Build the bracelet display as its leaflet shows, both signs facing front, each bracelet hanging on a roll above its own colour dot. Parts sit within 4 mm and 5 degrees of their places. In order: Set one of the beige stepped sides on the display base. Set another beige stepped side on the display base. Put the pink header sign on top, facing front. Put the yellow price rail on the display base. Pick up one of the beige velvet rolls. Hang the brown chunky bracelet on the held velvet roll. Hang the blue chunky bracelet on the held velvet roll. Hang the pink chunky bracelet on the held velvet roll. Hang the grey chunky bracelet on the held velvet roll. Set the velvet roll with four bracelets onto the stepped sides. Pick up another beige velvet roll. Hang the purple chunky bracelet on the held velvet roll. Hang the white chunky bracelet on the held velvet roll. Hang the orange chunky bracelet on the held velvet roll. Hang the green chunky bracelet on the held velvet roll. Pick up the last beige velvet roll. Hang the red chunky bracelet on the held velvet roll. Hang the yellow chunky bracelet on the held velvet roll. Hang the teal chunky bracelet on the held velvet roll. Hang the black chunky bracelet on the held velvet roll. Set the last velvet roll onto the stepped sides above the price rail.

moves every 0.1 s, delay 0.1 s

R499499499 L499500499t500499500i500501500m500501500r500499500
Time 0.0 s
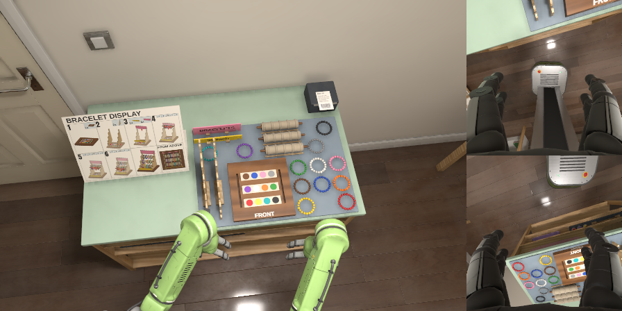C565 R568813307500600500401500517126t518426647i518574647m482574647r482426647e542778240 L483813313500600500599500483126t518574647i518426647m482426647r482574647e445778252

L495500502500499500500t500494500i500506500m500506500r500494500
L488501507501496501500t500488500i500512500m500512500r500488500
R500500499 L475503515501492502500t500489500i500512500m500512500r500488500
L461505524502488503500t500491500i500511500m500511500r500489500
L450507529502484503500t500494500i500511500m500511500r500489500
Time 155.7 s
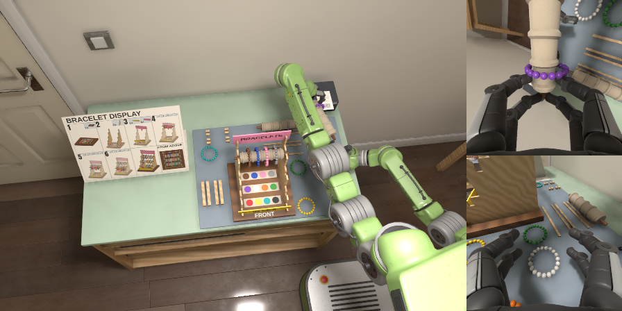C565 R592852408413545518520500598078t519453647i518548647m482547646r482453647e688826331 L580815450547587516420550466029t519522645i518477646m482490644r482509644e578769368

hold
R500506498500500500500
R499513497499500500500
R499517497
R500517499t500503500i500498500m500497500r500503500
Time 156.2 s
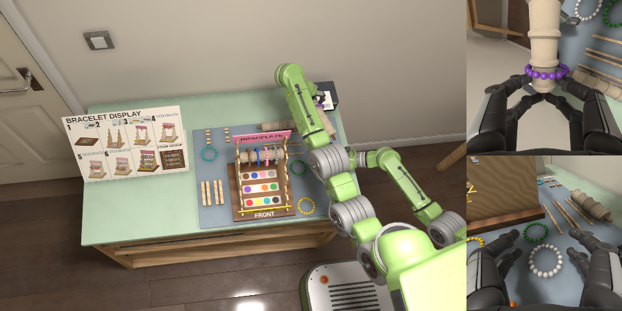C565 R591856407413546517520501598078t519453647i518548647m482547646r482453647e688827331 L580815450547587516420550466029t519522645i518477646m482490644r482509644e578769368

R501514499t500505500i500492500m500495500r500505500
R502510499t500505500i500491500m500495500
Rt500505500i500496500m500495500r500505500
R501501499t500505500i500496500m500495500r500505500
Rt500501500i500498500m500498500r500502500
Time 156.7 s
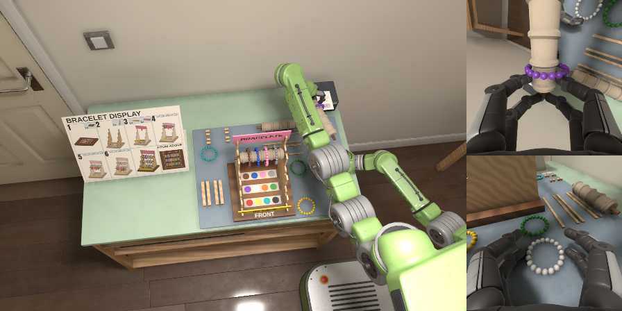C565 R591861407413545517520501598064t519460647i518540647m482543646r482459647e687828331 L580815450547587516420550466029t519522645i518477646m482490644r482509644e578769368

Rt500507499i500487498m500487499r500511499
Rt500514497i500478495m500476496r500521496
Rt500517497i500475494m500471495r500526495
Rt500495501i500509501m500495500r500501500
Rr500500501
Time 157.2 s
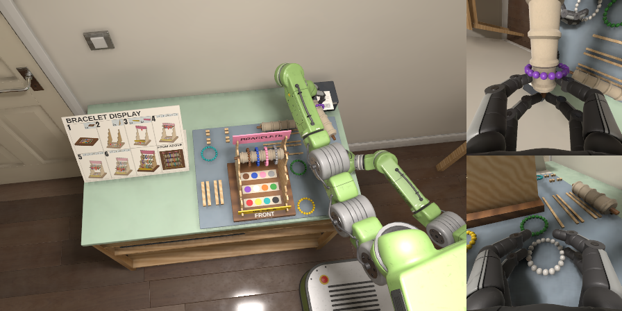C565 R591861407413545517520501598027t519475644i518518642m482542646r482462646e687828331 L580815450547587516420550466029t519522645i518477646m482490644r482509644e578769368

Rm500494500
Ri500508501m500493500r500502500
Rt500499500
R501498498m500492500r500503499
R501491498m500491500r500504499 L501497498501500500500
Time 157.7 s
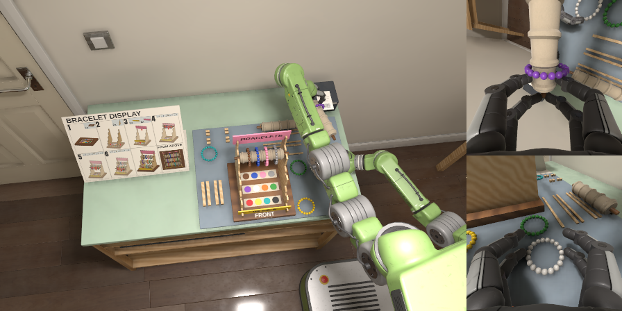C565 R591861407413546517520501598060t519462646i518538647m482541647r482459647e688828331 L580815450547587516420550466029t519521645i518477646m482490644r482509644e578769368

R501482498m500491500 L502497498502500501500
R501477497503499501500r500506500 L502497498502500501500
R501475493507497501500r500507500
R502473484517494501500r500508499
R503470476526491501500m500492499r500509499
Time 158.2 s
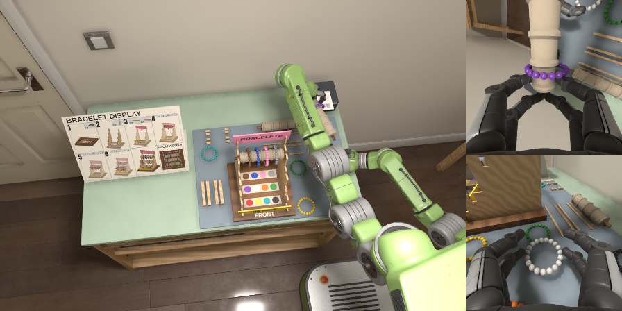C565 R591851405412544518517494598060t519462646i518538647m482539647r482458647e688827329 L580814450546587518420550468029t519522645i518477646m482490644r482509644e578770366

R504468472532488501500r500510499
R506466474535487501500
R508466479536487501500r500511499
R509466484535487500500
R510466491535487498500r500512499
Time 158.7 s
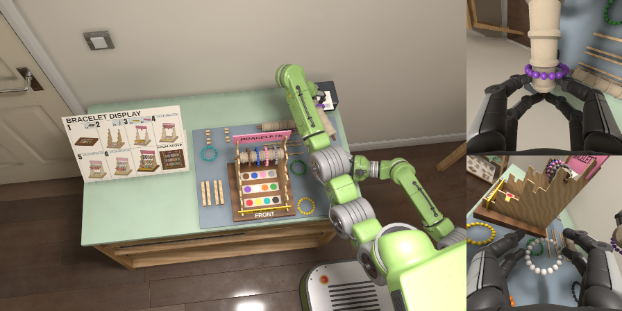C565 R595832392407530521495433574060t519462646i518538647m482539647r482459647e696831317 L580814450546587518420550468029t519522645i518477646m482490644r482509644e578770367

R511467498535486497500r500512499
R511470506535486497500m500491498r500513499
R510473511534486497500m500490498
R508478514531486497500r500513499
R506483515527487496500
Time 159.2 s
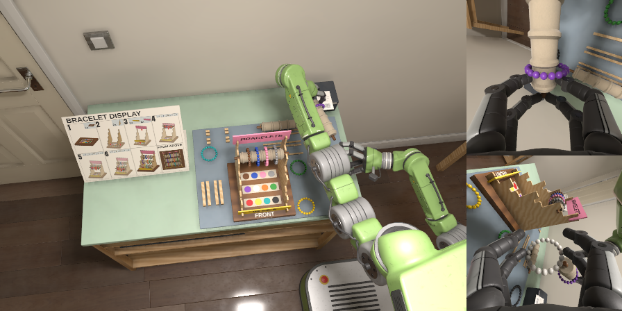C565 R599817395404524514478404517060t519462646i518538647m482540646r482460647e694830323 L580814450546587518420550468029t519522645i518477646m482490644r482509644e578770367

R504489511520491497500m500488499r500513499
R502493506512495498500
R501496502506498499500r500514498
R501498499502499500500m500487498
hold
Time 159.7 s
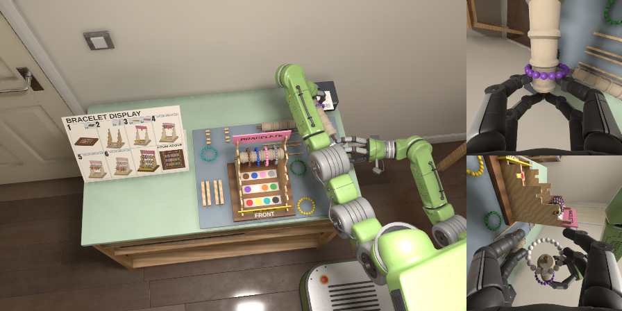C565 R600814399404525510474404494060t519462646i518538647m482541646r482461647e692828329 L580814450546587518420550468029t519522645i518477646m482490644r482509644e578770367

Rm500486498r500514498 L501499498
Rm500485498
Rr500515498
R501500499
Rm500484498
R501500499
Rm500483498r500516497
hold
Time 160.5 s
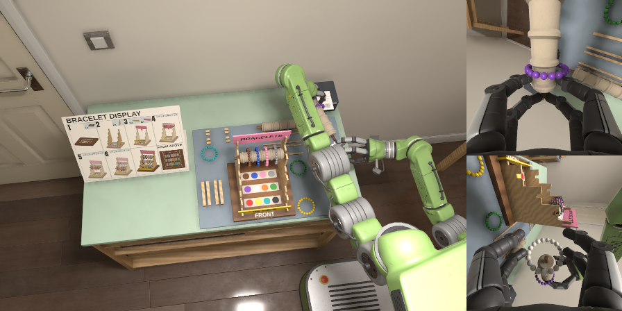C565 R600814399404525510475403495060t519462646i518538647m482540646r482461647e692829329 L580814450546587518420550468029t519522645i518477646m482490644r482509644e578770367

hold
R498499504m500482498
R494499512499501501500
R491499522498501501500r500517497
R488500531m500481498
R486500536
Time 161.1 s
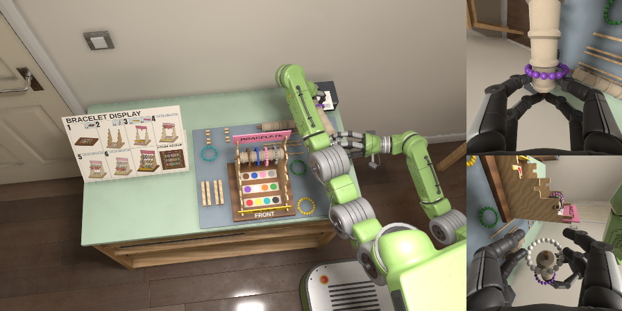C565 R597814406403524510475403496060t519462646i518538647m482540647r482460647e690827333 L580814450546587518419550468029t519522645i518477646m482490644r482509644e578770367

R486501538r500518497
R488501535m500481497
R489500531m500480497
R491500526r500519497
R494502519t500499500i500501500m500481497r500518497
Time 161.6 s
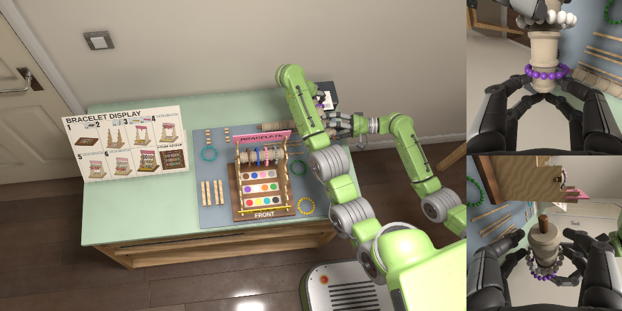C565 R589815425403524509476403497060t519462646i518538647m482540647r482460647e683819349 L580814450546587518419550468029t519522645i518477646m482490644r482509644e578770366

R497504512t500493500i500507500m500487498r500512498
R499505505t500488500i500512500m500494500r500505500
R501503501t500487500i500514500m500499500r500500501
Rm500501501r500498501
Rm500503500r500496500
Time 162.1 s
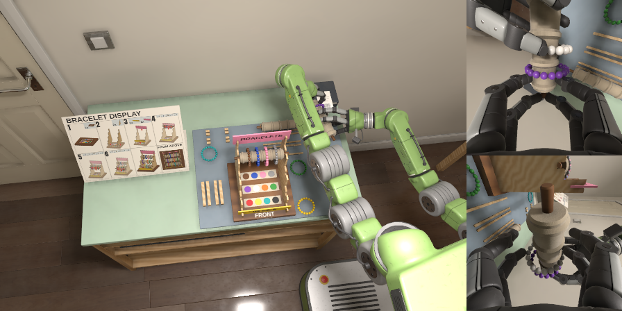C565 R588817430403524510475403496084t519449647i518550647m482541647r482459647e681816354 L580814450546587518419550468029t519522645i518477646m482490644r482509644e578771366

R501500499m500504500r500493500
Rm500505500r500490500
Rm500506500r500491500
Rm500507499r500494499
Rm500506499
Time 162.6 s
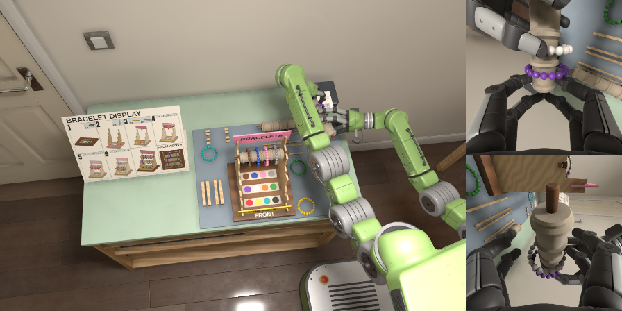C565 R587817430404524510475403497089t519447647i518553647m482549647r482448647e681816354 L580814450546587518420550468029t519522645i518477646m482490644r482509644e578770366

hold
R503498499 L502498498501500500500
R505498498 L502497498502500501500
R510497498 L501497497502500501500
R516496497
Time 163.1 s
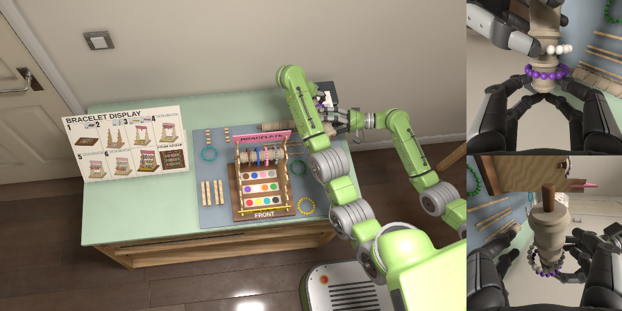C565 R589817430404524510475403497089t519447647i518553647m482553647r482447646e682817354 L580814450546587520419550469029t519522645i518477646m482490644r482509644e578772365

R523494496 L502498498
R528492496t500502500i500499500m500499500r500501500
R529494495498500499500t500505500i500495500m500495500r500506500
R526497493495500497500 L501498498
R526504488489499493500t500501500i500499500m500498500r500502500
